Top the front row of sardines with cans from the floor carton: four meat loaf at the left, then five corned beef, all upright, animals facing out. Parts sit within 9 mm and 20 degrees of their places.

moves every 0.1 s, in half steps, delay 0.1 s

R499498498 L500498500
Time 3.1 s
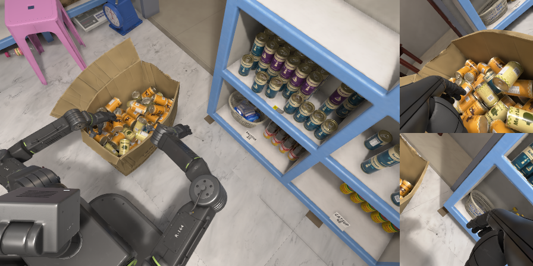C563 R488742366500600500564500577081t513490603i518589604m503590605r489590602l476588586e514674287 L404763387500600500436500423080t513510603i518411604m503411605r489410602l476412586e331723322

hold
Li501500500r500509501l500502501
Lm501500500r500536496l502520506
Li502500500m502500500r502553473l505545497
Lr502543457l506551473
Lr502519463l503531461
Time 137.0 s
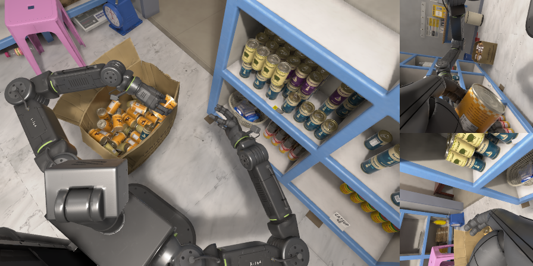C563 R518675357415478548527559576072t513497604i520581605m505582605r492533555l482533549e572694251 L479681366563574522448520583047t512490605i520431605m505431605r492464547l482465543e372669367

R447500484494484535500 L543434467513536482500
L525460479
R487498494 L509482492504508495500
hold
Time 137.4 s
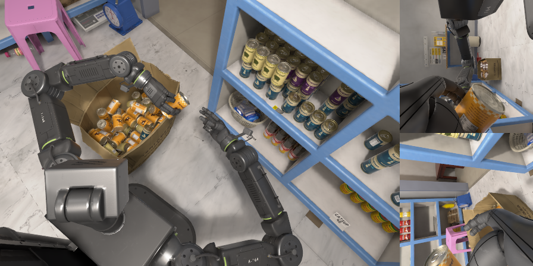C563 R510675355416464541509565575072t513497604i520581605m505582605r492533555l482533549e571698252 L487671361573567513467518593047t512490605i520431605m505431605r492464547l482465543e380668371

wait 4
R500500500 L499500498
R497500499
hold
hold
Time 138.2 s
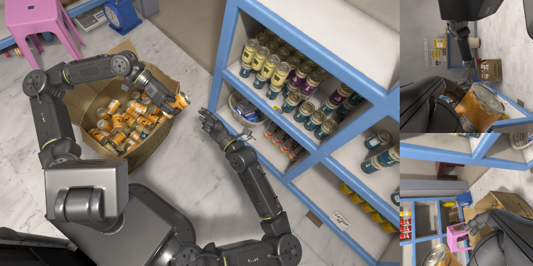C563 R510675355416464541509565575072t513497604i520581605m505582605r492533555l482533549e571698253 L487671361573567513467517593047t512490605i520431605m505431605r492464547l482465543e380668371

hold
R474490512501500502500
R449482523500500504500
R431474533500500504500
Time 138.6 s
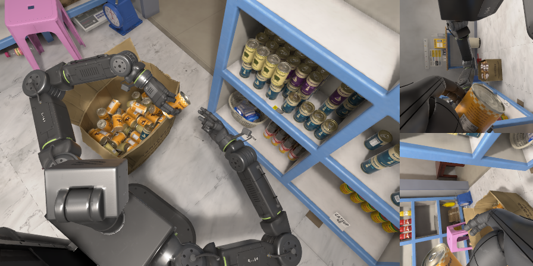C563 R508674356417463541509565576072t513497604i520581605m505582605r492533555l482533549e570698256 L487671361573567513467517593047t512490605i520431605m505431605r492464547l482465543e380668371

R431472533t500504500i500497500m500497500
R439472527501502502500t500506500i500495500m500495500
R449476523i500495500m500495500
R466484514t499506500i500495500m500495500
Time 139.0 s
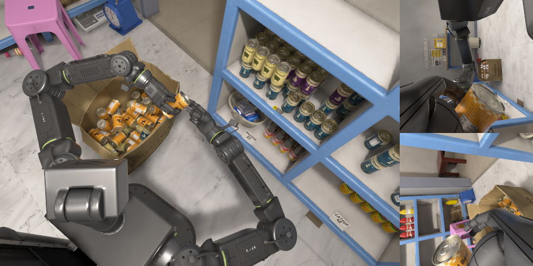C563 R496670362417462541508565576064t513501604i520578605m505578605r492533555l482533549e567697267 L487671361573567513467517593047t512490605i520431605m505431605r492464547l482465543e380668371

Rt499506500i500495500m500495500
Rt500506500i500495500m500495500
Rt500505500i500495500m500495500
Rt500505500i500495500m500495500
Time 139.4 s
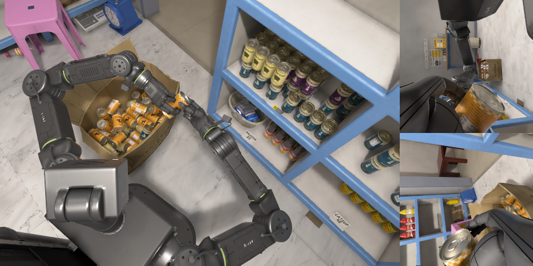C563 R493669363418462542508565576052t513508604i520572605m505572605r492533555l482533549e566698269 L487671361573567513467517593047t513490605i520431605m505431605r492464547l482465543e380668371

R501498497t500499500i501500500m500498500
Rt501513499i500494500m500495499r500500499
Rt502526496i499488499m500489498r500500498l500500498
Rt503536491i498482498m500483496r500500497
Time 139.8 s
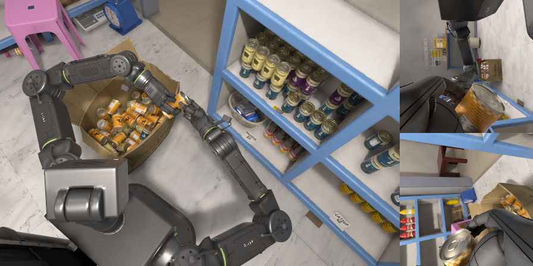C563 R493669363418462542508565576048t513510604i520570605m505571605r492533554l482533549e566698269 L487671361573567513467517593047t513490605i520431605m505431605r492464547l482465543e380668371

Rt503534491l501500498 L501500497t502473494i499514498m500514497
Rt503535490i499480497m499481495r500500498l501501498 Lt501491499i500505499m500505499
Rr500500498 Lt500501500i500499500m500499500
Rr500500498l500500498 Lt500501500
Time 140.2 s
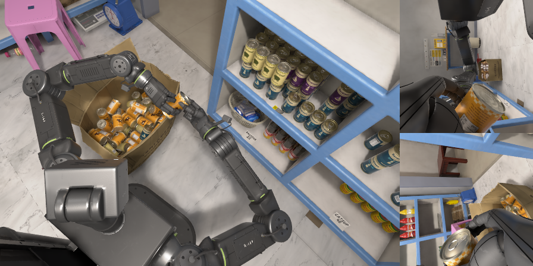C563 R493669363418462542508565576047t512511605i520570605m505570605r492533551l483534546e566698269 L487671361573567513467517593049t513492605i520430605m505430605r492464547l482465543e380668371

L499498498t500501500i500498500m500498500
Rr500500498l500500498 Lt500501500i500498500m500498500
Lt500505500i500494500m500495500r500501501l500500501
Lt500510500i500490500m500490500r500500503l501502502
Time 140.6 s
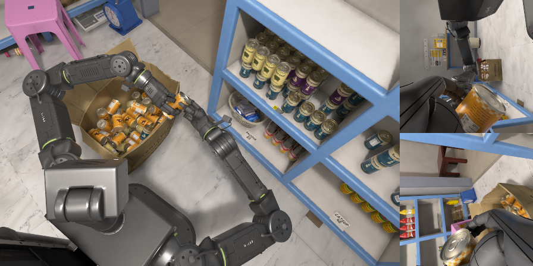C563 R493669363418462542508565576047t512511605i520570606m505570605r492533549l482534544e566698269 L487671361573567513467518593055t513495605i520426605m505427606r492464547l482465543e380668371

Rt505535490r500501499l500501499 Lt500508500m500492500r500502505l500501504
Lt500504500i500497500m500497500r500501503l500501503
Li499501500r500502503
Lt500499500r500501503l500500501
Ri498480497r499501499l500500499 Li500501500l500500501
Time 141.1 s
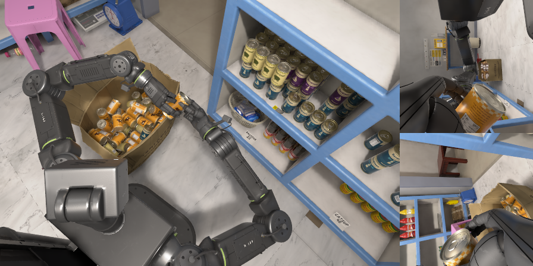C563 R493669363417462542508565576047t512511605i520570606m505570605r492534548l482535543e566698269 L487671361573567513467517593069t513502605i520420605m505420606r492467554l482467547e380668371

Ll500500501
L499498498r500500502l501500503
hold
L495496496t500499500i500501500m500501500
L480482494t500496500i500502500m500502499r500500499
R503498501 L460470493498500501500t500499500i500501500m500501500r500499500
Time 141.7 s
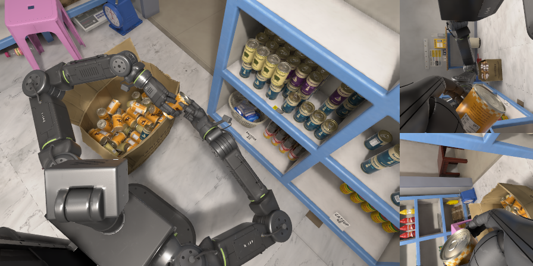C563 R493669363418462542508565576047t512511605i520570606m505570605r491535547l482535543e566698269 L486670361573567513467517593066t513500605i520421605m505421605r492467556l483467550e379668371

R525502510499510491500 L433484500497496509500
R553508520496522479500 L418514512495490518500
R580514529496532467500e517472482 L421554522492486524500
R600516533495538463500 L434582530491484530500
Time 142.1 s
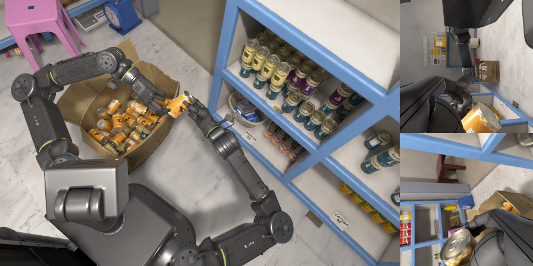C563 R501671366419471550522565573047t512511605i520570606m505570605r491535547l482535543e567695268 L473671362567572515462517591065t513500605i520421605m505421606r492466556l483467550e370669365

R616516537495544458500 L442604535490482533500
R629514538492550455500 L443616537489482535500
R644510539492554450500 L439624539488480536500
R654508537493556448500e508466497 L435630539489480538500
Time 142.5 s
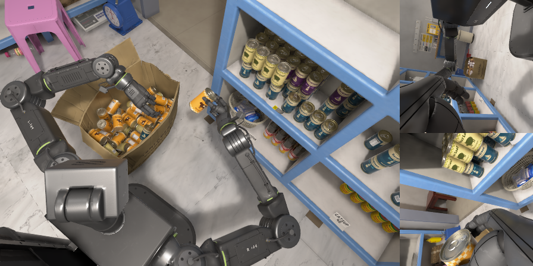C563 R522674374430493571556557560047t512511605i520570606m505570605r491535547l482535543e570691265 L463690369551585516449515585066t513500605i520421605m505421606r492466556l483467550e363672361

R661504530492558446500e508464497 L430636543488478541500
R664500526490560444500e505464504 L424642544488476544500
R659494519492558446500 L419644545486476545500
R652490514493556448500t506535490r500501499 L417646544486476545500
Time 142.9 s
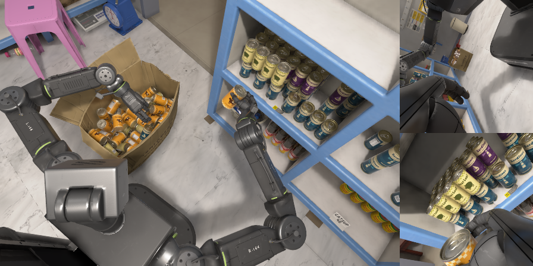C563 R550676379459515590587536534047t512511605i520570606m505570605r491535547l482535543e571685265 L450715377527595513436508576066t513500605i520421605m505421606r492466556l483467550e359675357

R639486509493552452500 L415646542487476546500
R628484503492548455500e496480519 L415646542487474546500
R614480500495544458500e496480519 L417640541489476545500r500501500e517516515
R599482498495540463500t502535490m500483496e496484519 L419634537489476543500e525516520
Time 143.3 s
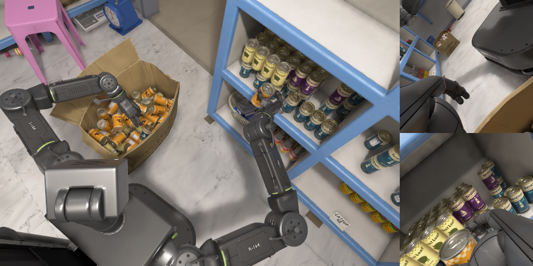C563 R574674381491526596599511507047t515510605i520570606m505569605r491536547l482535542e571682267 L435740384500600506425496566066t513500605i520421605m505421606r492466556l483467550e360678358

R565486498498528475500 L423626535490478540500
R534492497 L426620533490478540500
L430610531490480537500
L436602529492480536500
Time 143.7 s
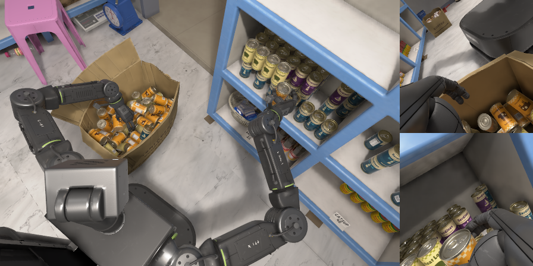C563 R583672381505527596600500495047t514510605i520570606m505569605r491536547l482535542e570681269 L421762389477597498420482557066t513500605i520421605m505421606r492467556l483467550e365682362

R500498500 L441594526493482533500
R500498500500500500500 L446592523493484530500
L454608520493486526500
R499498498 L463620517494490520500
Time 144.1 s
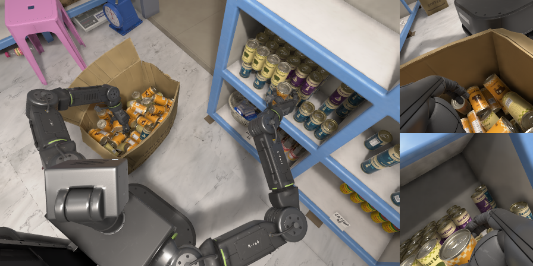C563 R583672381505527596600500494047t514510605i520570606m505569605r491536547l482535542e570680269 L410778393460591489419470550066t513500605i520421605m505421606r492467556l483467550e373689366

L478594510499494513500
Rt502535490 L492552505
hold
hold
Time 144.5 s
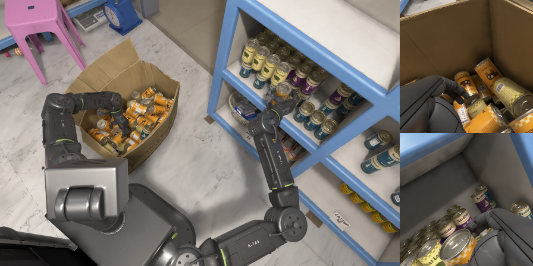C563 R583672381505527596600500495047t513510605i520570606m505570605r491536547l482535542e570680269 L407791395455588487419466548066t513500605i520421605m505421606r492467556l483467550e379696368

L502498499
L502498499500500500500
hold
hold
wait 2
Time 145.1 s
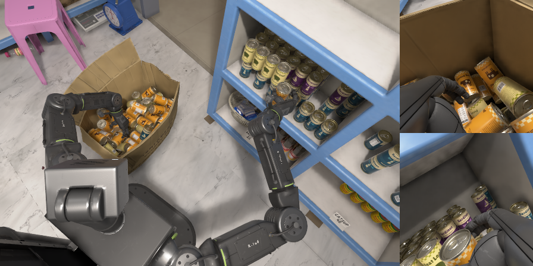C563 R583672381505527596600500495047t513510605i520570606m505570605r491536547l482535542e570681269 L407791395455588487419466548066t513500605i520421605m505421606r492467556l483467550e380696368

hold
L500496500
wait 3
R518502517 L483480506501514494500
R536506538 L465462515502528489500
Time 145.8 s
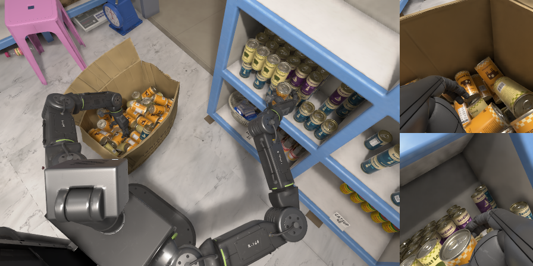C563 R584672381505527596600500495047t513510605i520570606m505570605r491536547l482535542e570681269 L407790395456589488420467550066t513500605i520421605m505421606r492467556l483467550e379696368

R556510561502500499500 L444442524504544483500e467464493
R566512569 L435432528503552482500
R566514569 L428428529503556479500
R557516563502500499500e462488567 L428434529501556480500
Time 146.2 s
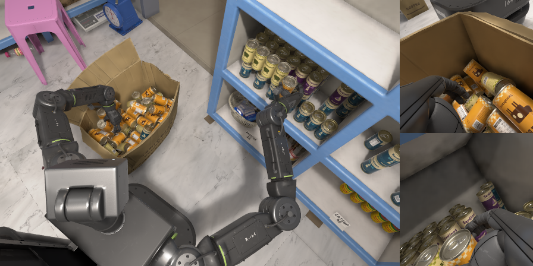C563 R594675393505527596600500495047t513510605i520570606m505570605r491536547l482535542e565680279 L397780400464593501434473570066t513500605i520421605m505421606r492467556l483467550e372689365

R539514546 L437466528503550482500
R522512526 L447504525501542487500
R511506510 L463546517502526492500
Rt502527494i499485498m500487497 L479570511
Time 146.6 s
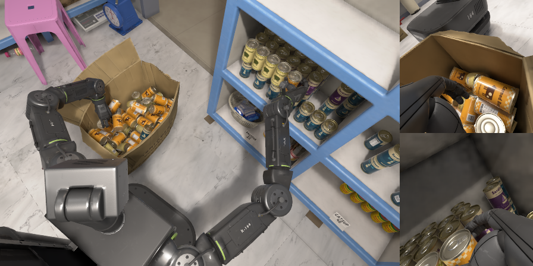C563 R599677399505527596600499495047t513510605i520570606m505570605r491536547l482535542e561679285 L387778405474596510451478585066t513500605i520421605m505421606r492467556l483467550e371689365

Rt500510499i499495500m500495500 L490574506
R502500499t499500500i500501500m500501500 L493564507t500498500i500503500m500502500
Rt499499500 L492550505t500496500i500505500m500505500
Rt499499500i500502500m500502500 L493540504t500496500i500505500
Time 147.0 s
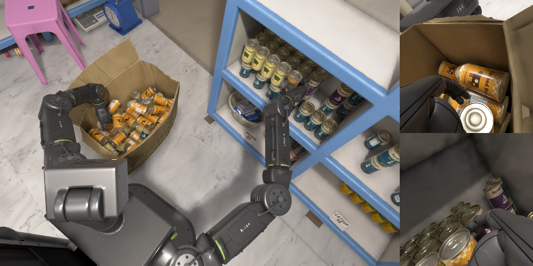C563 R599677399505527596600499495051t513507605i520571606m505571606r491536547l482535542e561679285 L386790406475596510452479585061t513498605i520424605m505424606r492467556l483467550e379698367

R499498498t499499500i500502500m500502500 L497524502t500496500i500505500m500505500
Rt500495499i500506500m500505500r500499501l500500501 Lt500496500i500505500m500505500
Rt500492499i500507500m500506500l501498502 L500502500t500496500i500505500m500505500
R500496496t500495500i500504500m500504500r500499505l500499503 Lt500496500i500505500m500500499
